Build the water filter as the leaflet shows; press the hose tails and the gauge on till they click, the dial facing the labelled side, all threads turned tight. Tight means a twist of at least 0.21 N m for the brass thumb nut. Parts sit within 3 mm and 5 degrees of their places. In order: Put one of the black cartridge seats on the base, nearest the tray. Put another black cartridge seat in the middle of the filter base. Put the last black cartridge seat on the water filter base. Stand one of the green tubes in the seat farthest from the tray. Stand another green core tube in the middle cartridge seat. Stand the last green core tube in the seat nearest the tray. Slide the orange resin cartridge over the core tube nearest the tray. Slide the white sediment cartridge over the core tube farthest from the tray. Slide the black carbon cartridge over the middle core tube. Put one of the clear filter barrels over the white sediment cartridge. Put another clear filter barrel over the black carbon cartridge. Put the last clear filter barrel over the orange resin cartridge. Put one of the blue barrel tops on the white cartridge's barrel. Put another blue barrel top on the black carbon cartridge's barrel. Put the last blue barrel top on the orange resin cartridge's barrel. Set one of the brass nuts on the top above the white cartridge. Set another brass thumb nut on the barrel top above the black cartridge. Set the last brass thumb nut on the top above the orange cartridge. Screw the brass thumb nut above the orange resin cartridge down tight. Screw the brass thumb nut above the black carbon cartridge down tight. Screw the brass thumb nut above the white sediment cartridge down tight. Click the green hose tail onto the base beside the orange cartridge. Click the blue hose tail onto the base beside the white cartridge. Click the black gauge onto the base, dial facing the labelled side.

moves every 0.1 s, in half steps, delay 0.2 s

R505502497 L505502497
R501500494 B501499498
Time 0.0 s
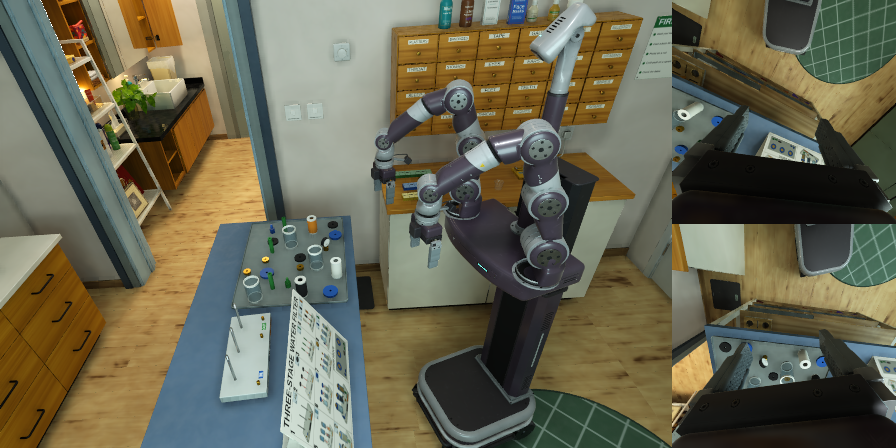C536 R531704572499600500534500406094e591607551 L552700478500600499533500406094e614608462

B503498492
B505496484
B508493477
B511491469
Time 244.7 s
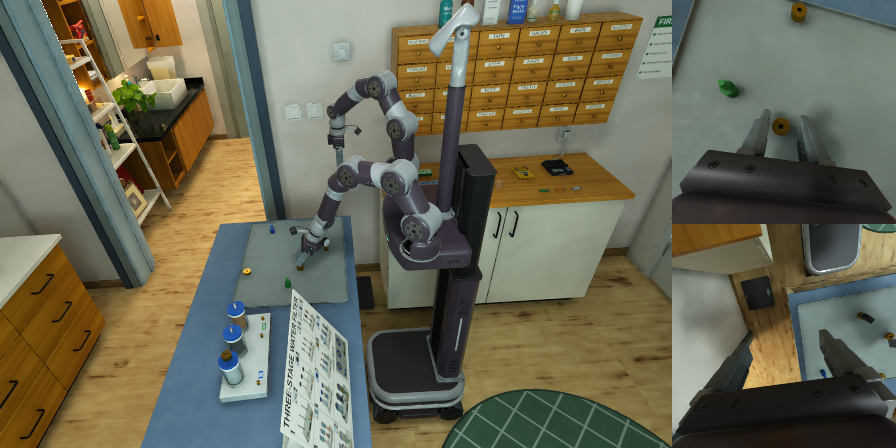C536 R489706653500600500503500400094e533612613 L443766554447585497495500600039e503656536

hold
hold
L502498496
hold
L502498496
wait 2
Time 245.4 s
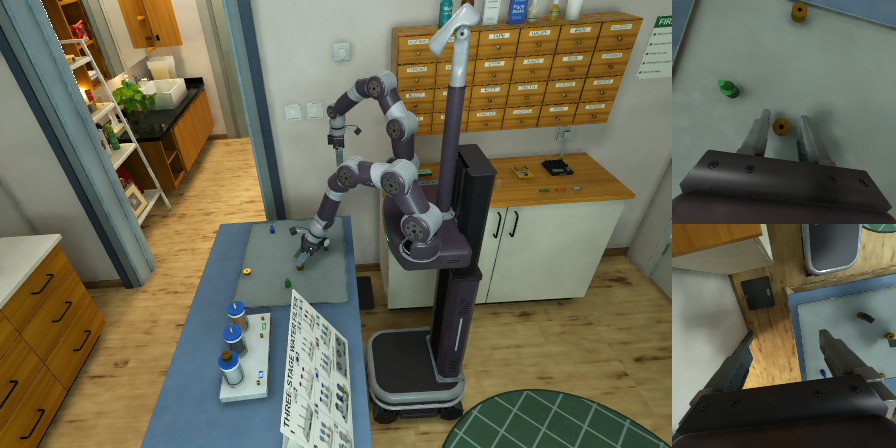C536 R490706653500600500503500400094e533612613 L443766554447585497495500600039e503656535

L502518499
L503536498
L503538498
L502530499
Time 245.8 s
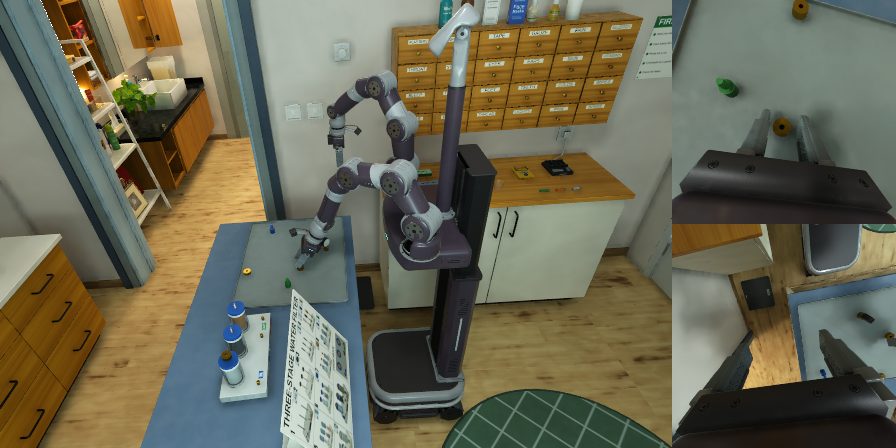C536 R490706653500600500503500400094e533612613 L444770554447585497495500600039e503660536

L502516499
hold
hold
L502496499500500500495
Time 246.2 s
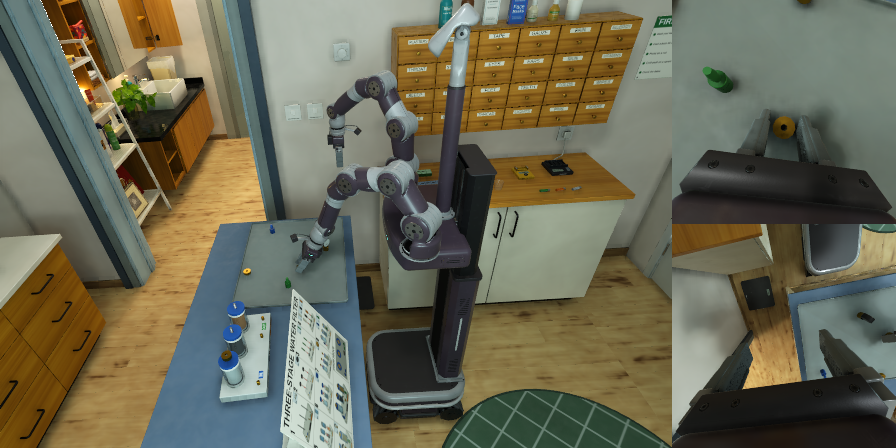C536 R489706653500600500503500400094e533612613 L444774554447585497495500600039e502664536

hold
L502498499500500500495
hold
L503498498500500500495
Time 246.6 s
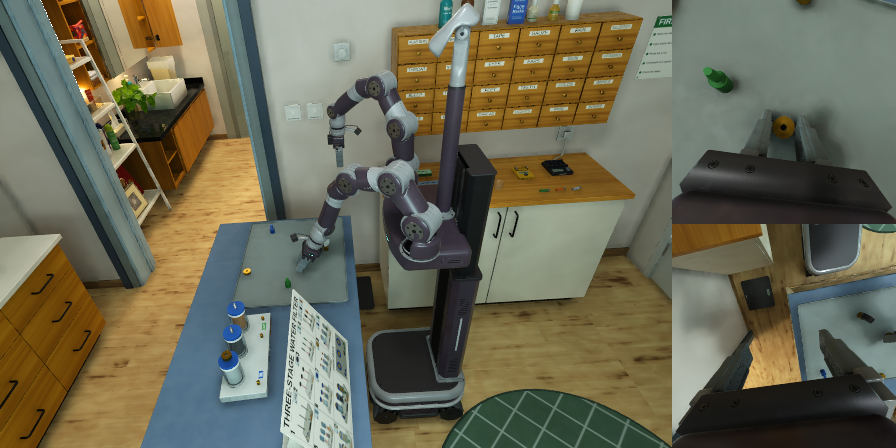C536 R489706653500600500503500400094e533612613 L444774554448585497495500600029e502663536

hold
hold
hold
L501472494
L496446488500498500500
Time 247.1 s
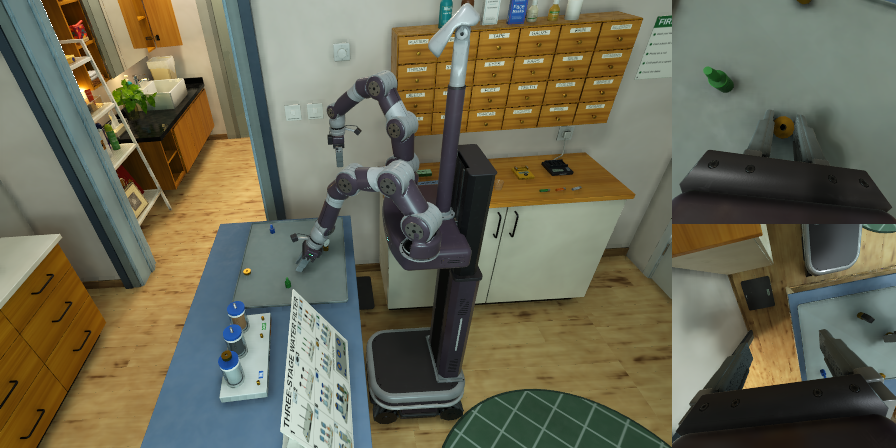C536 R490706653500600500503500400094e533612613 L444774554448585497495500600029e502663536

L490436468500494500500
L482440447500488500500
L471450425500484500500
L464460408500480500500
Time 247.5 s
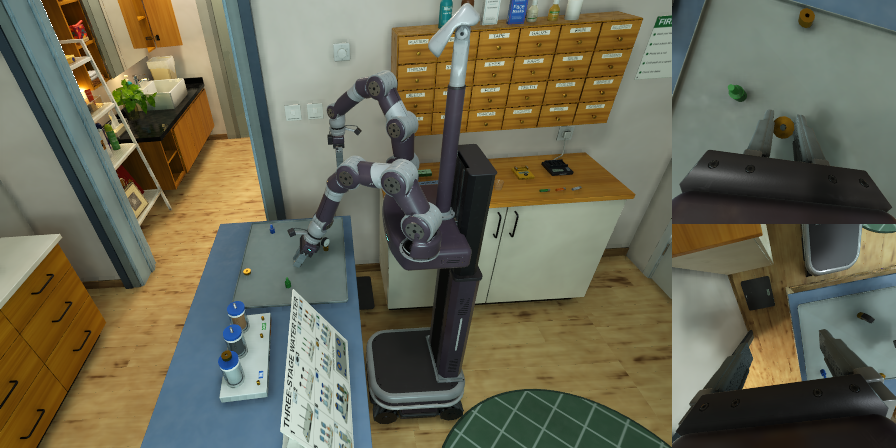C536 R490706653500600500503500400094e533612613 L440761546448585495489500599029e503653532

L461466400500478500500
L459466399500478500500
L461466400498480501500
L462466399498480501500
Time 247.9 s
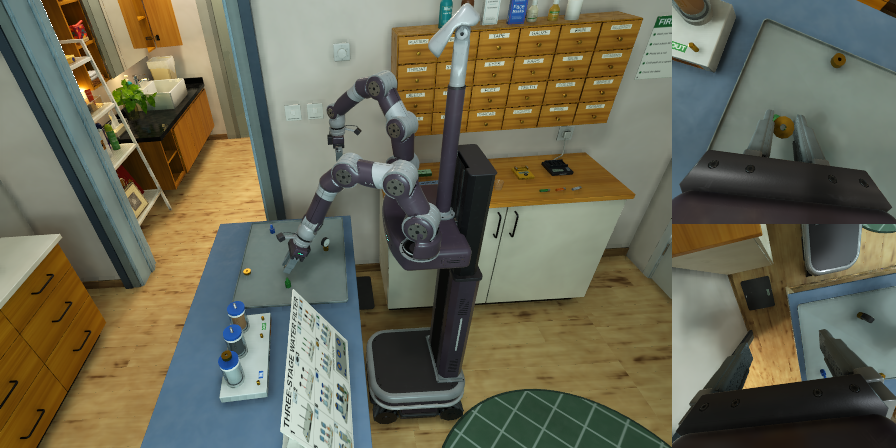C536 R489706653500600500503500400094e533612613 L433754528449585488476499597029e498646521

L462466399498480501500
L461466400498482501500
L461466400500482500500
L462464399500482500500
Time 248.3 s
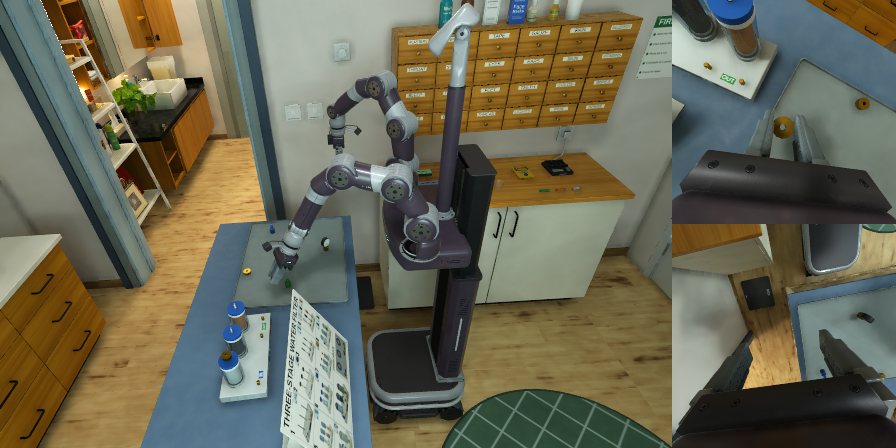C536 R490706653500600500503500400094e533612613 L424748507451585481463499593029e494642511

L463466404498482501500
L463466404498484501500
L463466404500484500500
L460464403500486500500
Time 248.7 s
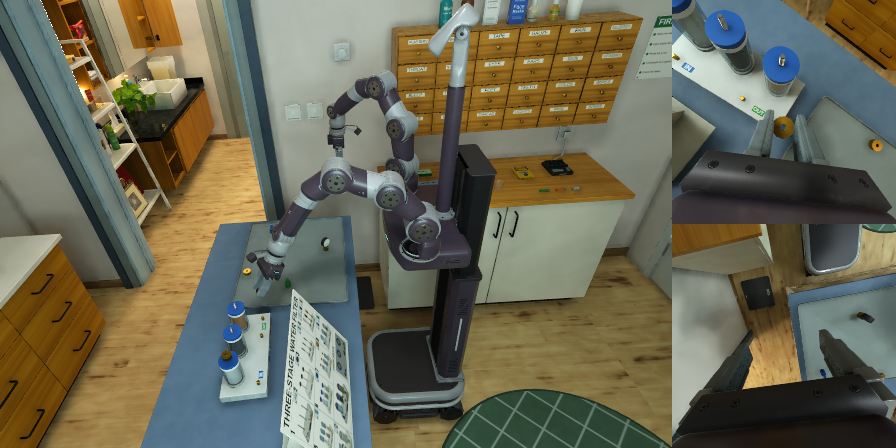C536 R489706653500600500503500400094e533612613 L415741485454585475451500587029e489640500

L460464403498486501500
L461466405498488501500
L464468412498488501500
L469472422498490501500
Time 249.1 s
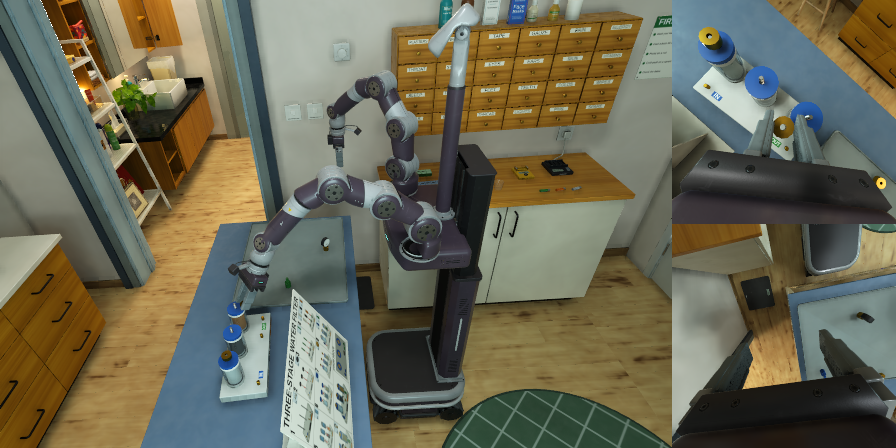C536 R489706653500600500503500400094e533612613 L405733462458586470442500581029e487643490

L477488440498492501500
L484506460
L492520479498498501500
L499522491
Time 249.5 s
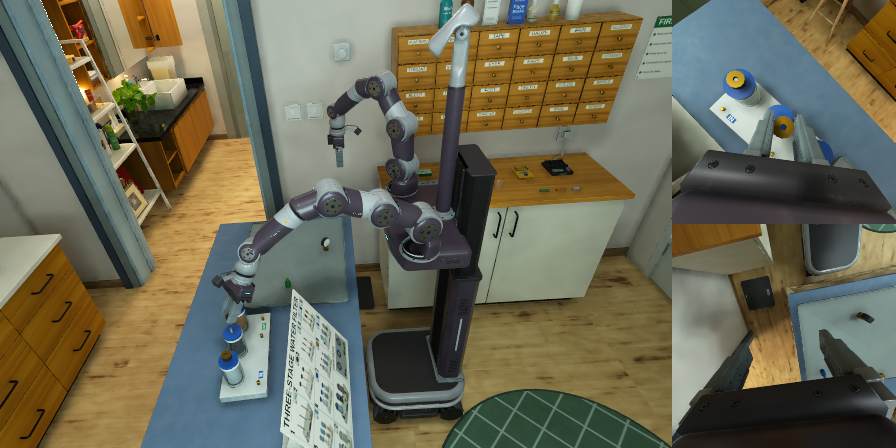C536 R490706653500600500503500400094e533612613 L401732451459586468438500578029e484649484

L502514499
hold
hold
hold
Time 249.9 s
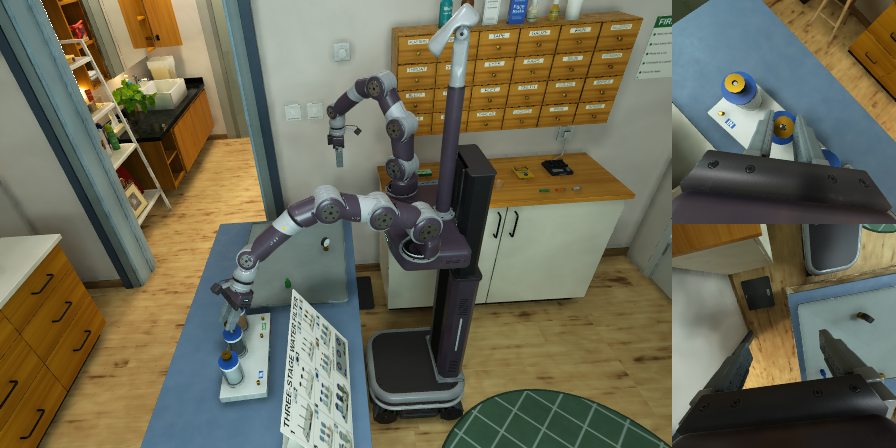C536 R490706653500600500503500400094e533612613 L400735450459585467437500578029e483652484

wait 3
L501498502
hold
hold
L503498500
hold
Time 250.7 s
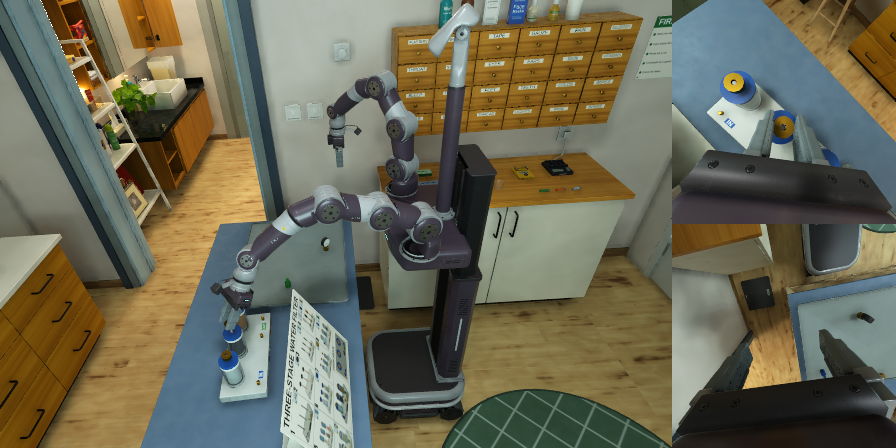C536 R489706653500600500503500400094e533612613 L400736450459585467437500578029e483652484

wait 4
L503504500
L504510502
L503512500
L503510500
L504506499
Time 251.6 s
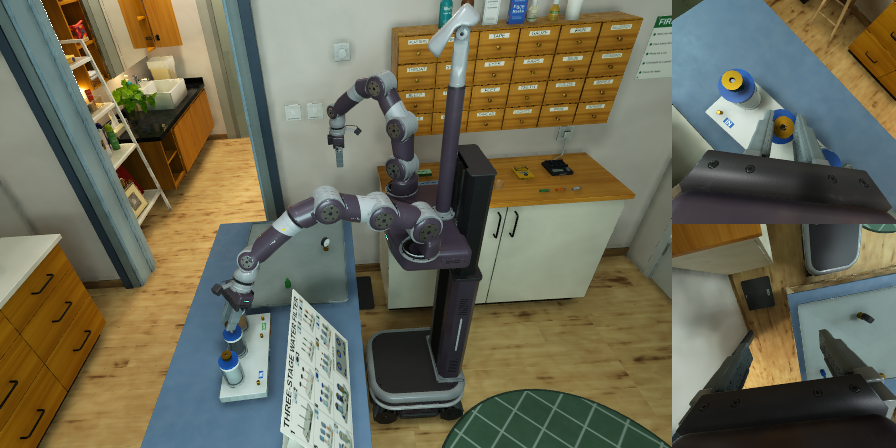C536 R490706653500600500503500400094e533612613 L400738451459585467438500578029e483653484

hold
hold
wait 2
L503506500
L503514500
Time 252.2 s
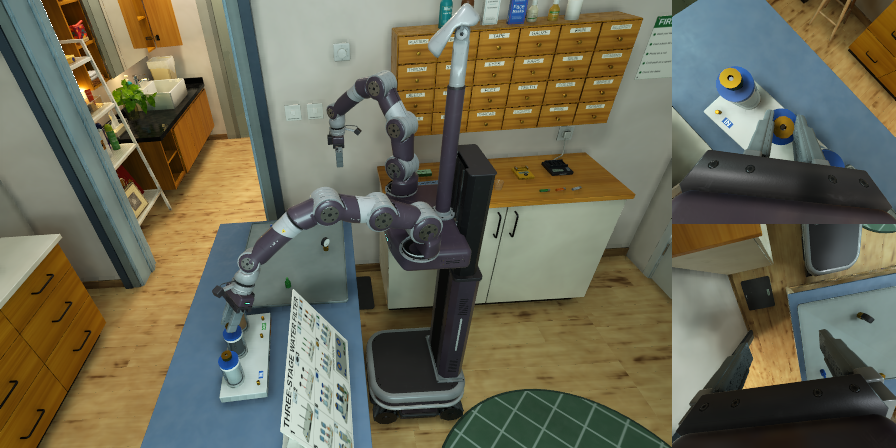C536 R489706653500600500503500400094e533612613 L400739451459585467437500578029e482653484

L503512500
hold
hold
L504500499500498500510
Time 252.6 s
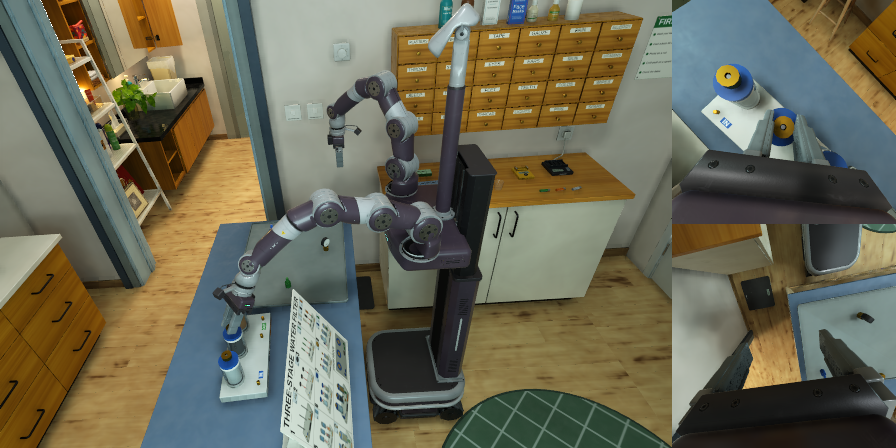C536 R489706653500600500503500400094e533612613 L400741451459585467438500578029e482654484

L504500499500498500507
hold
hold
L500488500
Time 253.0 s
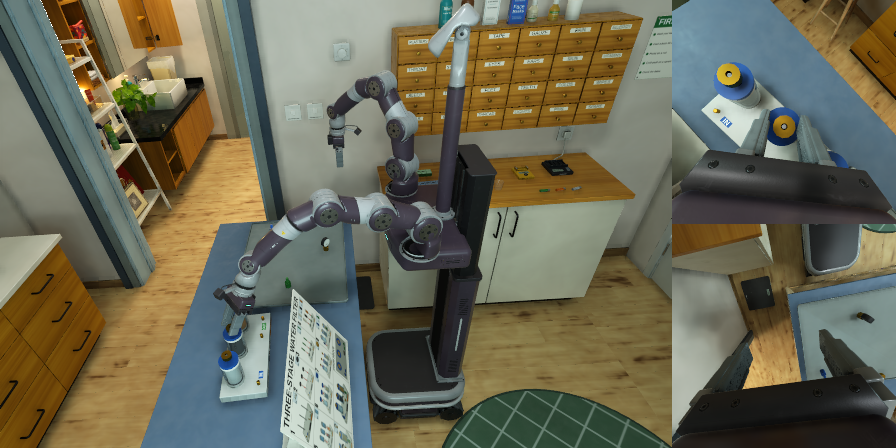C536 R490706653500600500503500400094e533612613 L401741451459585467437500578036e482655484

L501468502
L500462514500504500500
L500474534500508500500
L497488561500512503500
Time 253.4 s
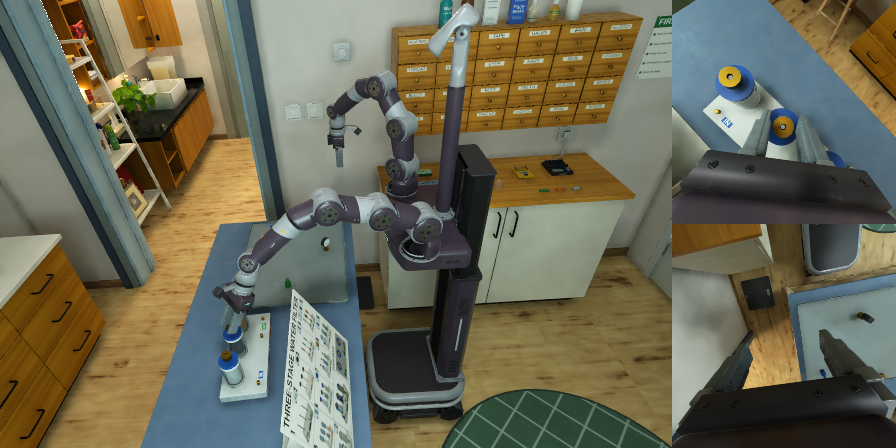C536 R489706653500600500503500400094e533612613 L400737451459585467437500578036e483651485

L491494587498518504500
L488498604498522504500
L490502610500522503500
L490506610500522503500
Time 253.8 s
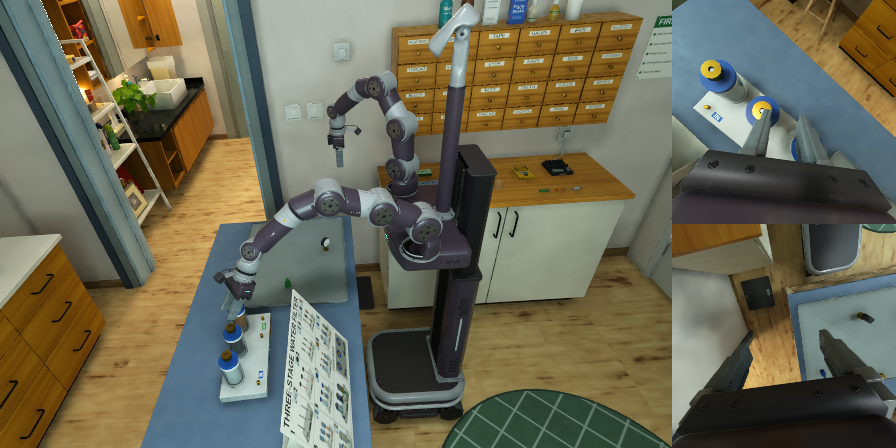C536 R490706653500600500503500400094e533612613 L399735466454584471446500584036e483648493

L490514610500524503500
L489520609500522503500
L491528607498522504500
L491534605498522504500
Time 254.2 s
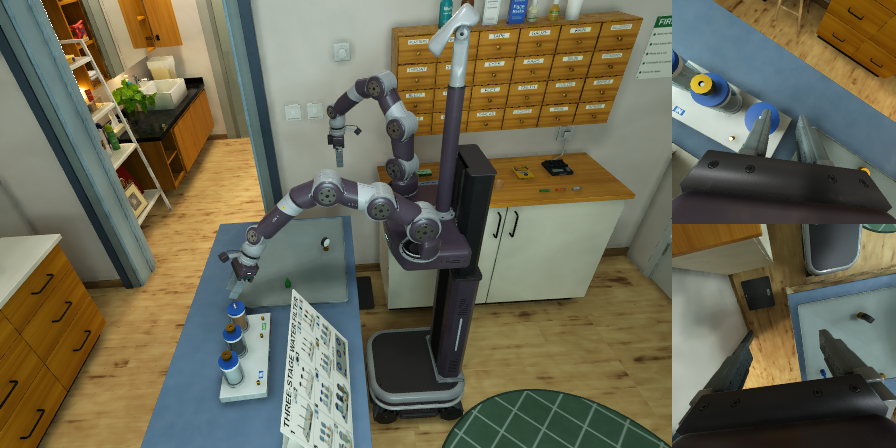C536 R490706653500600500503500400094e533612613 L396737490448583478461500592036e483649504

L490534603501522504500
L491534605501522504500
L493536603501520504500
L493536603501520504500
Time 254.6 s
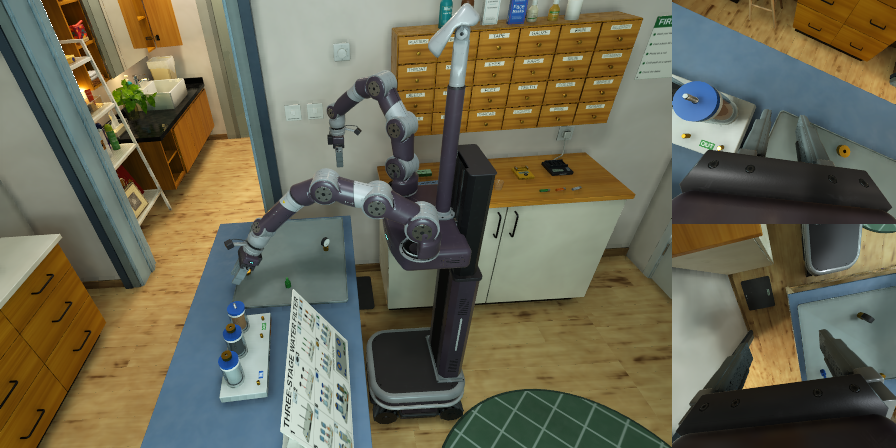C536 R489706653500600500503500400094e533612613 L393744513443581486476500597036e481656514

L490534603501522504500
L489532599501522504500
L492532592502518503500
L494532573502514503500
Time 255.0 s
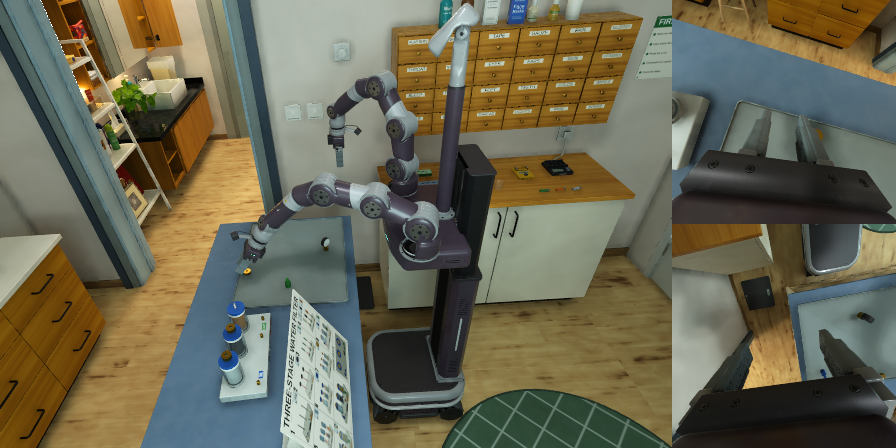C536 R490706653500600500503500400094e533612613 L391753536440579495492501600036e480666524

L498538548501512504500
L499538526
L500536507
L500526497
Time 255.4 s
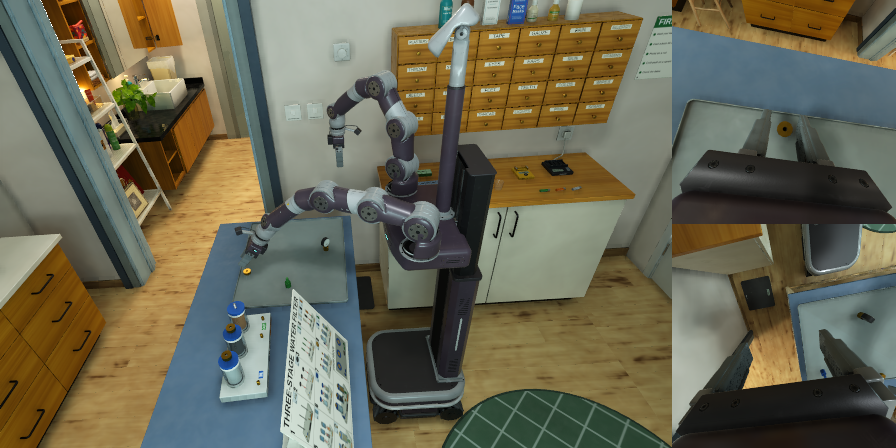C536 R489706653500600500503500400094e534612613 L390761551438578501502500600036e480677530

hold
hold
hold
L503498498
